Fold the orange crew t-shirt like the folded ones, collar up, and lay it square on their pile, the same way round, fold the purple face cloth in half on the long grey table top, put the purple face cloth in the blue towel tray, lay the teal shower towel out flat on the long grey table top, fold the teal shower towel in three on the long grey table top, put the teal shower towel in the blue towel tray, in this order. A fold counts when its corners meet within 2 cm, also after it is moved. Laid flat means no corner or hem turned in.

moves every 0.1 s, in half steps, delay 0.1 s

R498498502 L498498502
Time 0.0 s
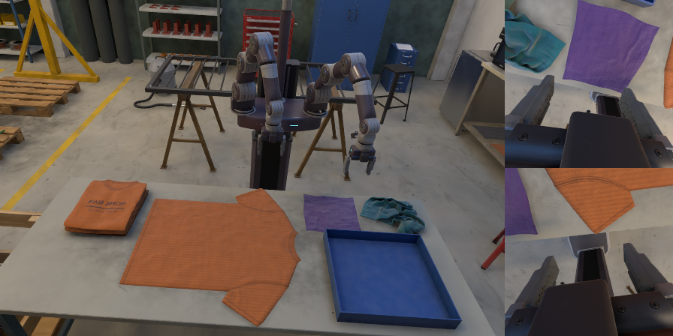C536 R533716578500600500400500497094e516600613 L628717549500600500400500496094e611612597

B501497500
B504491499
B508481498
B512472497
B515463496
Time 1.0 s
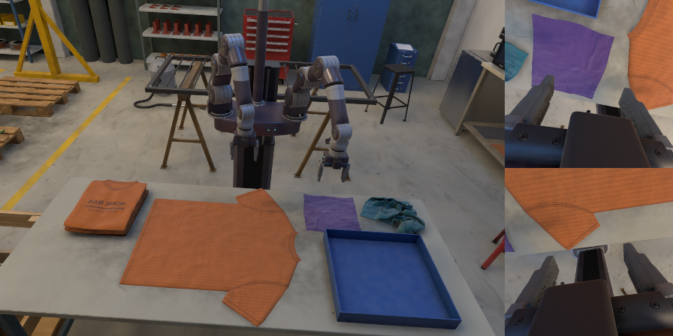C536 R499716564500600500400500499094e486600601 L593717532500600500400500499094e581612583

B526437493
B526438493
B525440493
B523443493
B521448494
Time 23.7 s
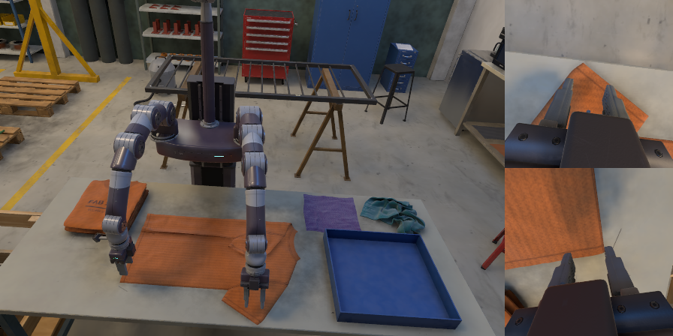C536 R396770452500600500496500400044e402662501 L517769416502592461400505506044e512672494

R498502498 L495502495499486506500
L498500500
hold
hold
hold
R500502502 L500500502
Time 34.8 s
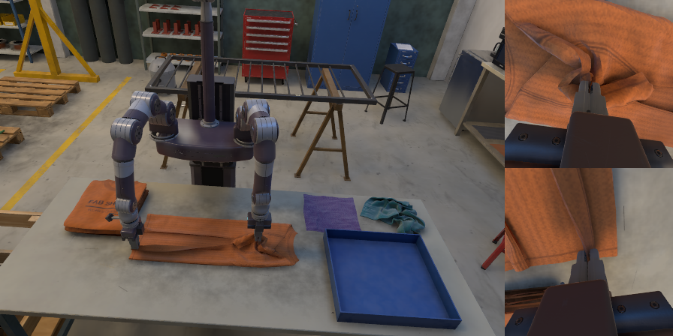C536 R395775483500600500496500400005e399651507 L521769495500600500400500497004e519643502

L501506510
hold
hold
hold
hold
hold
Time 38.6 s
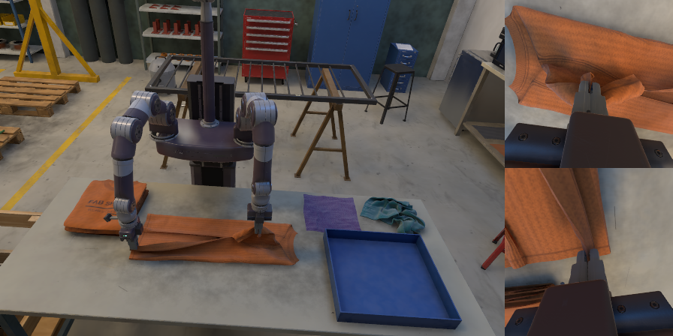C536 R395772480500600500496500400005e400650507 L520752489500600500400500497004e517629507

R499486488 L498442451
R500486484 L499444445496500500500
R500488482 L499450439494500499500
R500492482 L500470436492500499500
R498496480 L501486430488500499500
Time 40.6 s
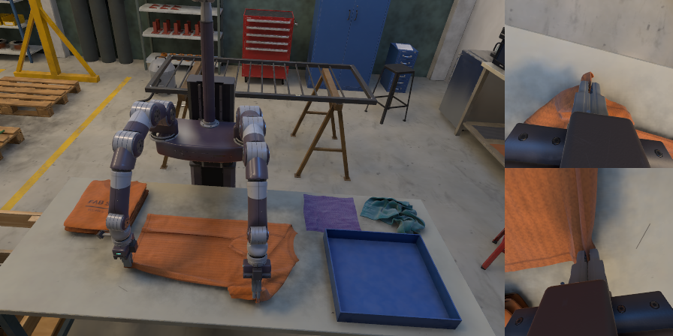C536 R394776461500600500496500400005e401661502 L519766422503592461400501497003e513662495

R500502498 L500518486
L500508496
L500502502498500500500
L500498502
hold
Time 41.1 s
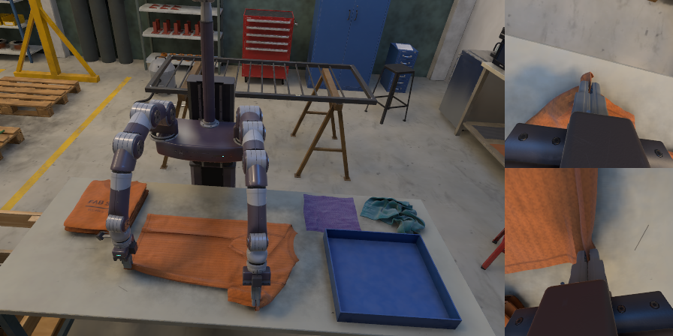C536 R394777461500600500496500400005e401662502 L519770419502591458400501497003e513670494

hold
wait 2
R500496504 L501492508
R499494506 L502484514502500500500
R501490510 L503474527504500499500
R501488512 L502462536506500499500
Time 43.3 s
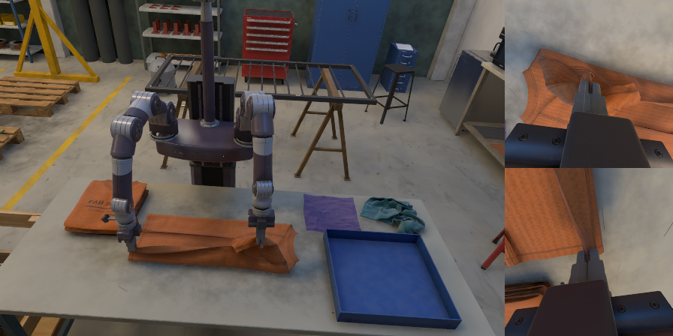C536 R395770478500600500496500400005e400649507 L521744469501599483400501497004e516625509

R500512518 L503548555502500500500
R500512518 L504548553
R502512518 L504546553500500498500
R502512518 L503546555496500498500
R500510516 L503548555494500499500
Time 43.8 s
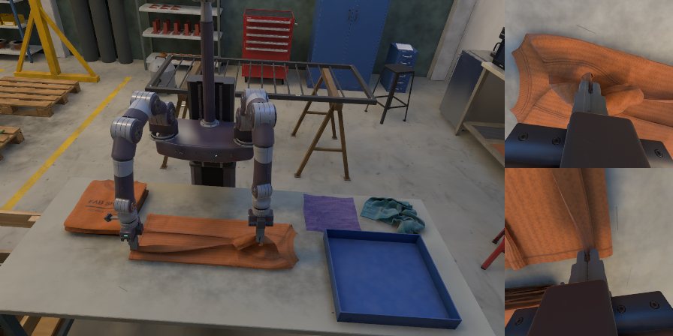C536 R395773482500600500496500400005e400650507 L522756481503599484400502497004e517631509

R498510514 L502544551494500501500
R501508512 L501538540496500500500
R501506508 L501526528
R499504506 L502516518498500500500
L501506510e473542642
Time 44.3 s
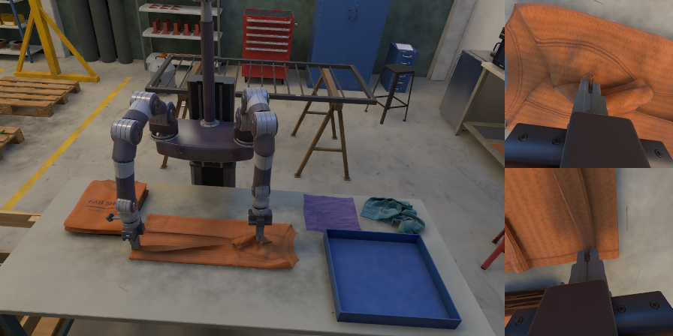C536 R395776484500600500496500400005e399652507 L523766491503598480400503497004e519641511

Le470536643
Le468534643
Le468534643
Le468534643
Le468534643
Le468534643
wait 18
R501504506 L501510512502500500500
R501508508 L501520522506500501500
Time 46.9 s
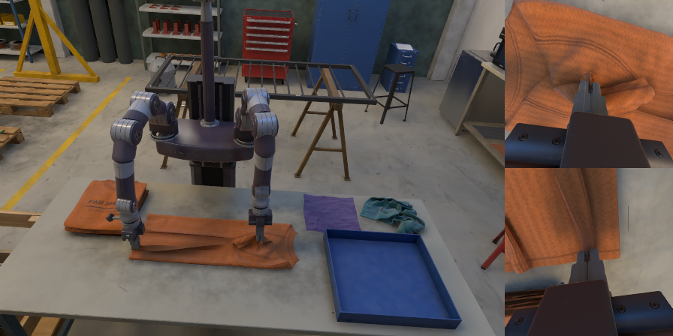C536 R395776484500600500496500400005e399652507 L523767492503598480400503497004e520642510

R501508508 L501524526510500501500
R499506506500500500515 L501522526510500501520
R499504506 L501518524508500501500
R499502506498500500516 L501514524510500501514
R499500510 L500512530512500501500
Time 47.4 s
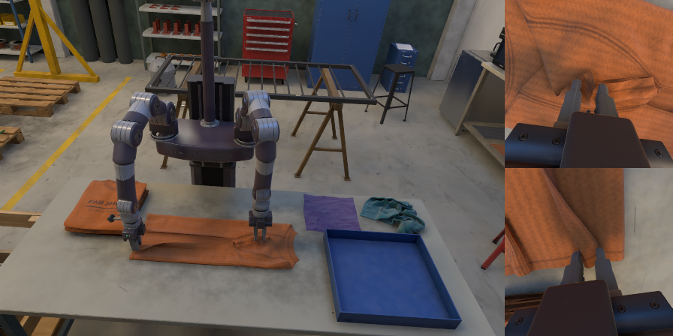C536 R395778486500600500496500400034e399654507 L523773499502599488400502497026e521647509

R500498516500500500508 L500514536512500501500
R501498524 L499514544512500501500
R502500532 L500512550512500501500
R501498542 L499508554508500501500
R501496544 L499504556
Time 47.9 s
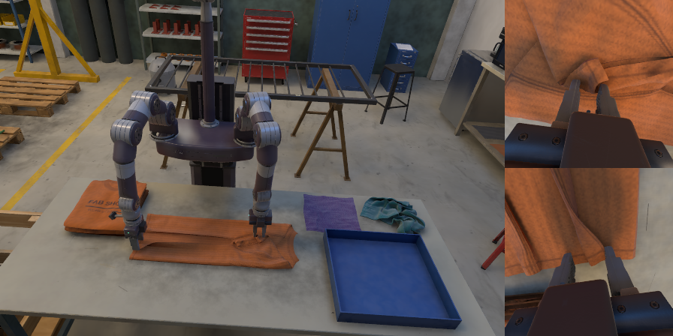C536 R395779491500600500496500400044e399653508 L523777508501600498400500497026e523650509

R502494547 L499498556
R503490543e496488518 L499496556
R504480537e501480522 L500490552
R506470531 L502480549502500500508
R515456522 L508464535
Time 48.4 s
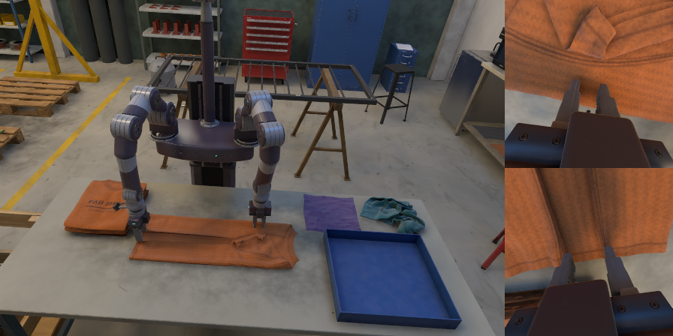C536 R396775503500600499496499400044e398647513 L523776524500600500400500497026e527650513

R526446517 L511450522500500500512
R535438512 L521438511
R541438507 L528436501
R538446503 L529446493
R530460502 L523460491
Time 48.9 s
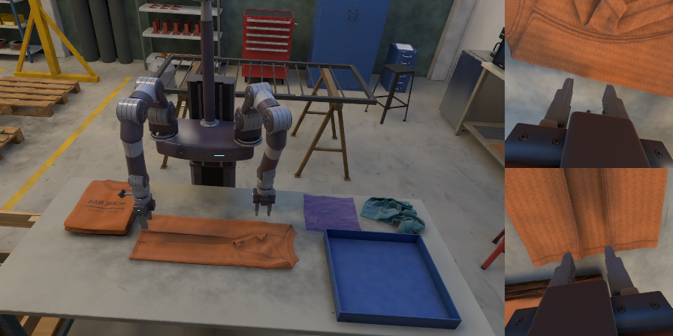C536 R404760506500600499496499400044e407633518 L528762528500600500400500497043e532634520

R516480500 L513478494
R506494501 L504492497
hold
hold
hold
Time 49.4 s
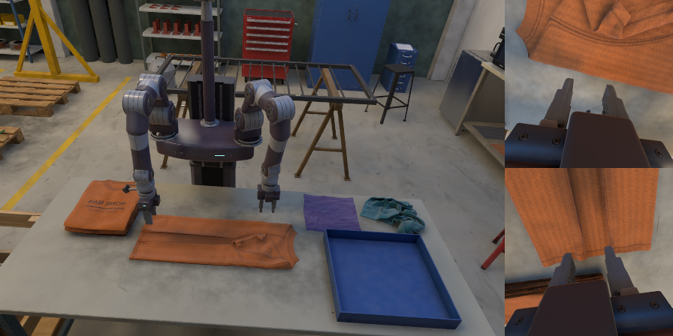C536 R408757506500600500496500400044e409630519 L531758526500600500400500497043e533631522

hold
B500503504
B498513514
B495526528
R508496503 B492539543
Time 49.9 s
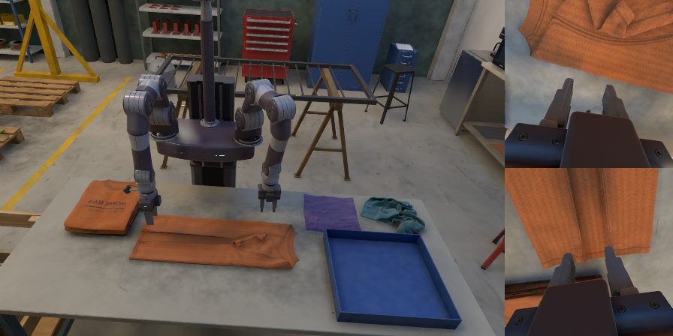C536 R412757505501600500499500400044e417630518 L535758529501600500400501494043e541631526

B489550555
B487557562
B487559565
B487559565
B487555562
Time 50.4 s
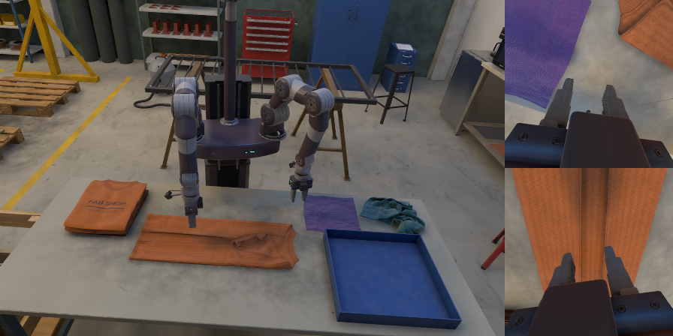C536 R457756503500600500518500402044e454630517 L572758550500600500403500475043e575631547

B489548554
B492538543
B495526529
B498512513
hold
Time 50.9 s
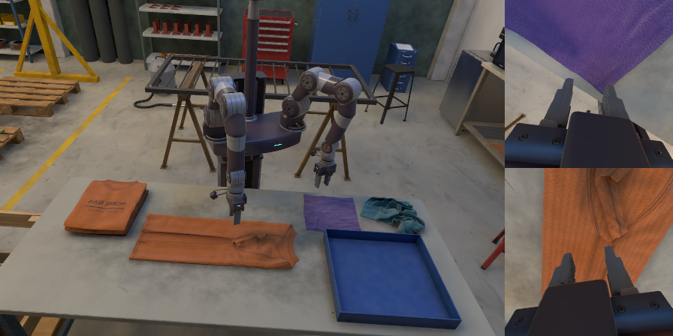C536 R497756510499600499536500407044e492630522 L602758578500600500409500458043e605631574

hold
hold
hold
hold
hold
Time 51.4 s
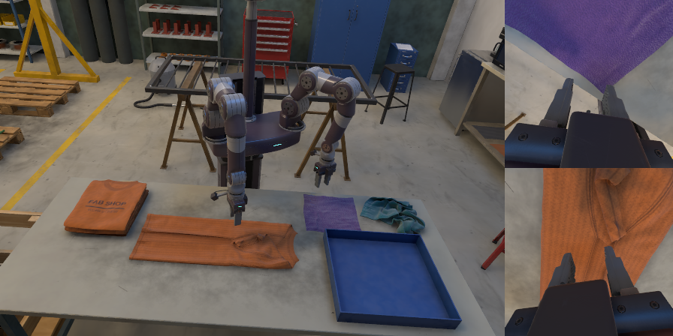C536 R496757509500600500536500407044e492630522 L601758577500600500409500458043e605631574

hold
hold
hold
R504500499500506500500 L494500497
R511500495500512500500 L489500491500502500500
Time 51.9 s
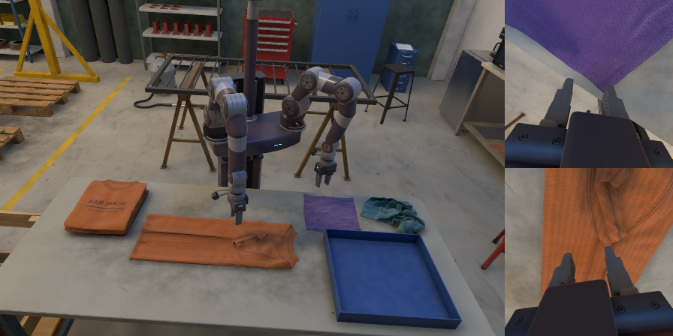C536 R496757509500600500536500407044e492630522 L601758577500600500409500458043e605631574

R520502488500520500500 L482502482500506500500
R526504481500528500500 L475504473500508500500
R531506480500534500500 L470506468500508500500
R533506478500536500500 L470506468498508500500
R535504478498536498500 L470504468498508500500
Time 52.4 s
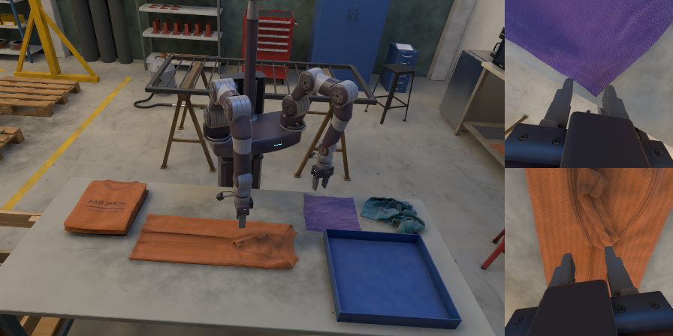C536 R502758505499600500515500401044e496633521 L596759571500600501407501462043e599632567

R535504480498536498500 L470504468500510502500
R535504480500536500500 L470506468500510502500
R533504478500536500500 L470506466498508500500
R533506478500536498500 L470506466498508500500
R533506478500536498500 L470506466500508502500
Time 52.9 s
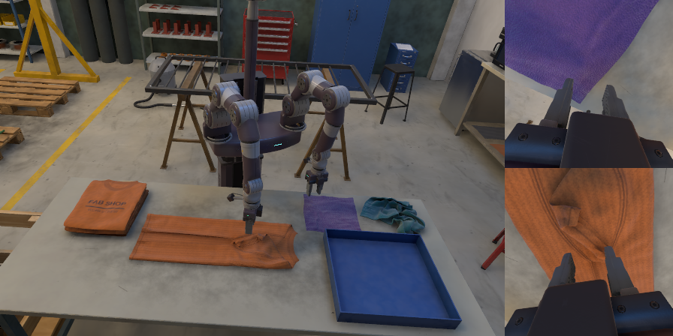C536 R513760498499600500478500403044e502637520 L587761561501600500404501471043e587635557

R535506478500534500500 L470504468500510502500
R535504478498534500500 L470504466498510500500
R533504480498536500500 L470506468498508500500
R533504478500536498500 L470506468500508500500
R535506478500536498500 L470506468500508502500
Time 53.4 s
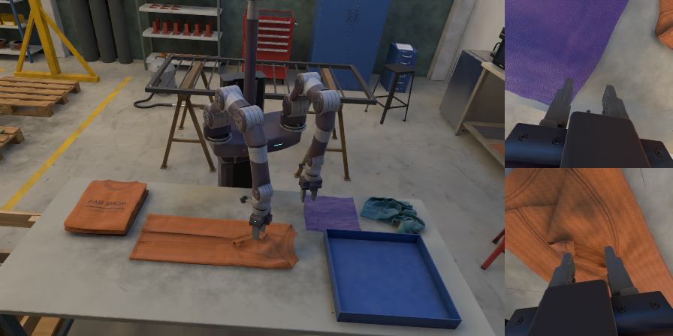C536 R521762492499600500449499414044e506641519 L580763552501600500402501478043e579636552

R535504478498536500500 L470506466500510502500
R535504478498534500500 L472504466500510500500
R535504478500534498500 L472504466498508500500
R533506480500536498500 L470506468498508500500
R533506480500536500500 L470506468500508500500
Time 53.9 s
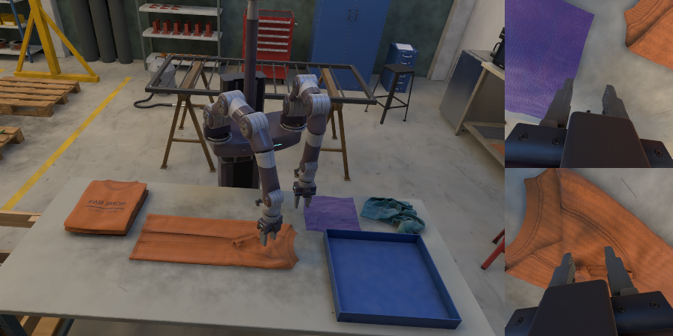C536 R532764485500600500422500438044e512648517 L571765542500600500401500487043e569639547

R535504478498536500500 L472504466500508500500
R535504478498536500500 L472504466500510500500
R533504480500536498500 L470506466500510500500
R533504480500536498500 L470506466500508500500
R533506478500534500500 L470504464498508500500
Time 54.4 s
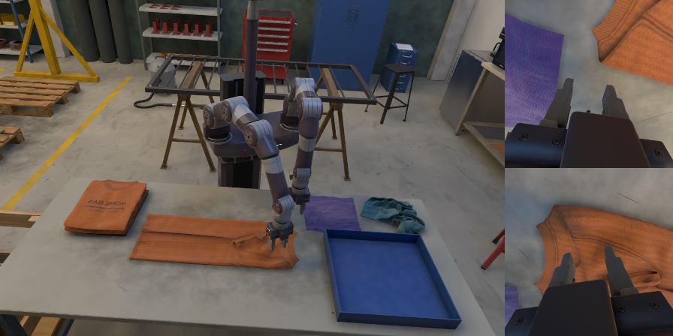C536 R540766480500600500406500465044e515654516 L564767533500600501400500495043e563641544

R535506478498534500497 L470504466498508500500
R533504480498534498497 L470506468500508500500
R530504482500532498500 L473506473500508500500
R522502487500524500500 L478502479498506500500
R513500492498514500500 L486500486498504500500
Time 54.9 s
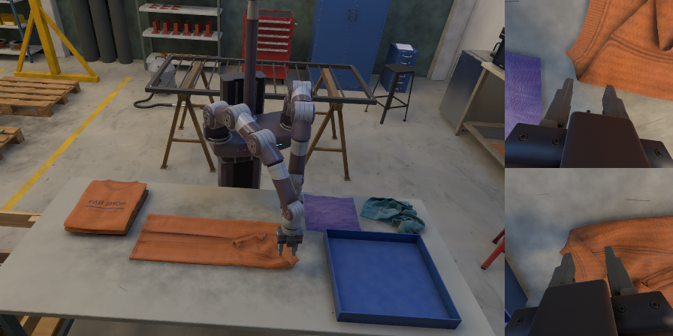C536 R550768473500600501400500499041e519665515 L555769523500600500400500503043e555644542

R506500499498506500500
hold
hold
hold
hold
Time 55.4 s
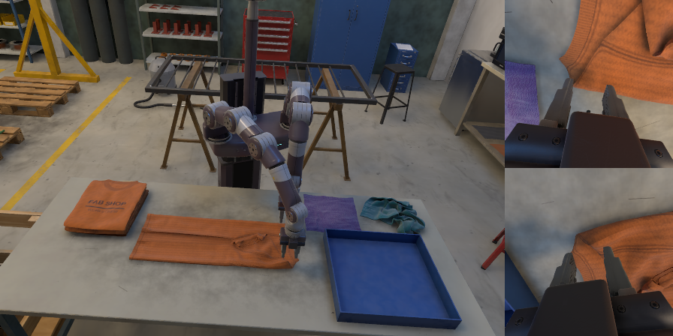C536 R551768472500600500400500504041e519666515 L554769522500600500400500504043e555645542

hold
R500500502 L500502502
R498506502500500500503 L502506502500500502500
R498514500 L502514502
R496522500500500502500 L503520504500500502500
R494528501500500504500 L503524504500500502500
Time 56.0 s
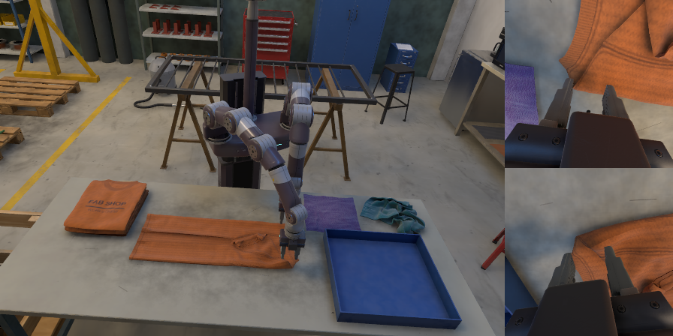C536 R551771472499600500400499504044e519669515 L555772522499600500400499504043e556647541

R494530503500500504500 L503526504500500504500
R496532501 L503528506
R496532501500500502503 L505528507500500504500
R494528501500500504500 L505526505
R496524501 L503522504500500502500
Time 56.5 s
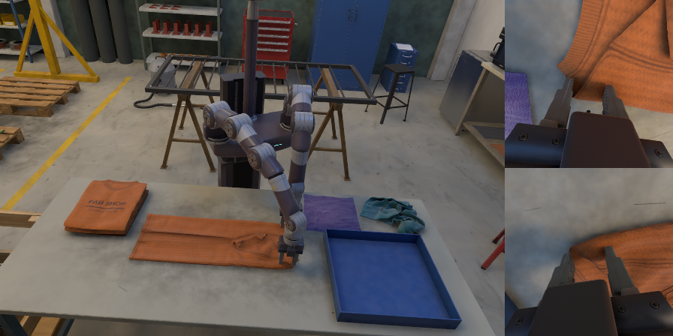C536 R550780472496600500400496504047e519679515 L556780523496600500400496504043e558655541

R498518502 L501514504
R498508502 L500508502500500502497
R498502502500500502500 L500506504500500500509
L501506504
hold
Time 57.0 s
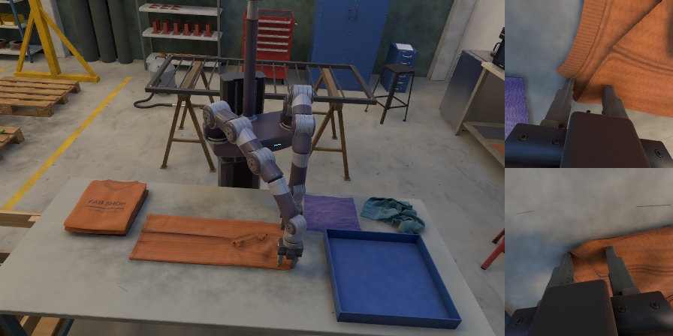C536 R549783472494600500400494504047e519683516 L556782523495600500400495504042e559657541

hold
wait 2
R496498500500500498490 L498506504500500500492
R494498501500500498490 L496506503500500500490
R492498501500500500495 L493506505
R492500503500500500490 L493506505500500498490
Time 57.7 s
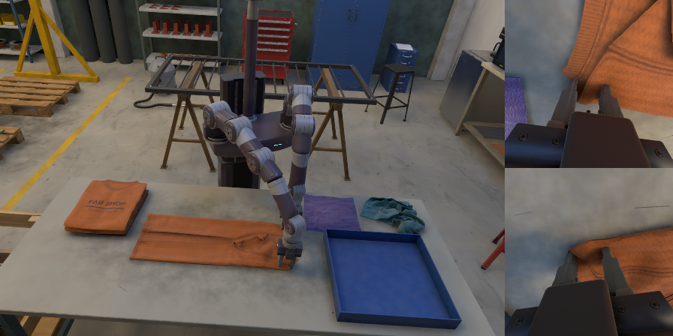C536 R548783472495600500400495504033e519682515 L555782523494600500400494504033e559657542

R492500503 L491506505500500498490
R492498501500500500490 L494506503500500500494
R490498501500500500490 L494506503
R490500503500500500495 L494506503500500500494
R492500503 L491506505
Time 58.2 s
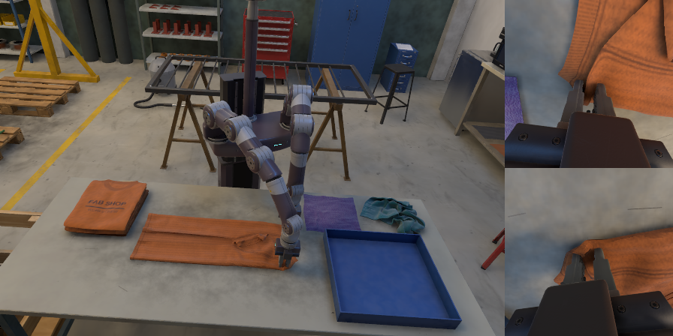C536 R546783472495600500400495503013e518680515 L554782523494600500400494504013e557657542

R492500501500500500494 L491506505500500498493
R490500501500500500494 L491506505500500498493
R490500501 L489506505
hold
hold
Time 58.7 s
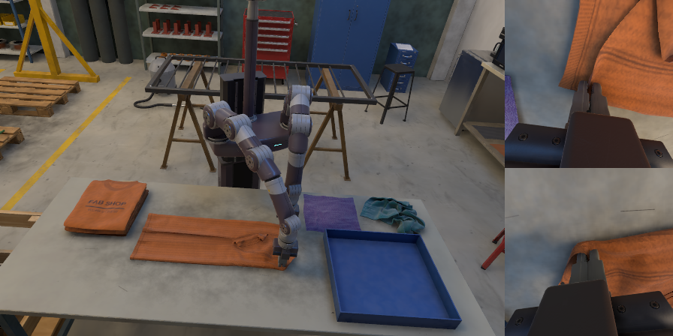C536 R544783472495600500400495504005e517679514 L552781523495600500400495504007e555657541

R498500504
hold
hold
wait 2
R494494501 L492500503
R486486502 L483492504
